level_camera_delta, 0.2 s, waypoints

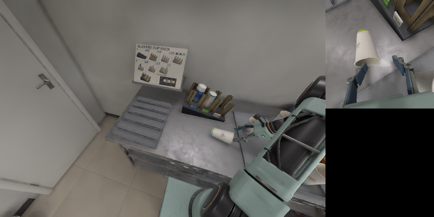R 495 654 373, -44 85 28, 53 -1 85, 88. Base. Head 17 47. Camera 1571, 0 73 68, 100 0 0

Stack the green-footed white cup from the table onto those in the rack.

R505470485486499478500 B500500500
